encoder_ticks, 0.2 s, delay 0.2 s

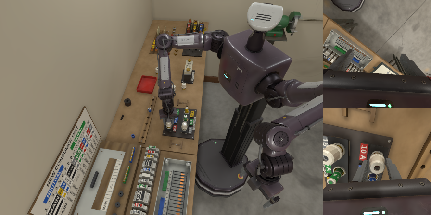R joints 89 33 -125 100 -55 -7 -95, 427 -159 82, 0 0 -100, 94 -34 0, 41. L joints -3 139 -3 97 -74 47 104, 403 481 470, 0 0 -100, 0 100 0, 110. Torso joints 924. Base. Camera 771 594 1249, -24 -59 -77, -90 43 -5
3063,2425,630,3187,1418,1970,965,41,2014,3628,2009,3150,1203,2588,3227,110,924,0,0,2048

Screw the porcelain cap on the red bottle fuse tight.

3064,2425,630,3188,1416,1971,966,1,2013,3628,2008,3150,1203,2588,3227,110,924,0,0,2048
